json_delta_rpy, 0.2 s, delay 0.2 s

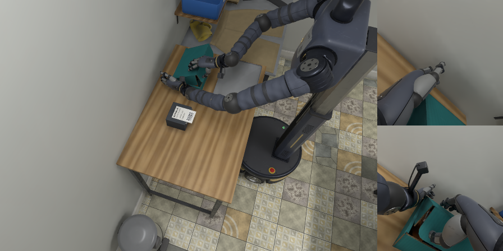R 562 95 148, 32 2 -95, 95 6 32, 71, tips 19 17 124, 21 104 125, 4 104 125, -12 104 122, -28 103 103. L 729 98 88, 43 -89 -12, -85 -45 29, 0, tips 64 -96 80, 23 -81 105, 5 -84 111, -13 -79 106, -31 -69 91. Base. Camera 258 923 1217, 19 -42 -89, -92 -39 -1

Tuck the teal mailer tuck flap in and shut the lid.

{"right": {"grip": 0.73, "thumb": {"thumb_x": -0.7, "thumb_y": -0.5, "thumb_z": 1.3}}}
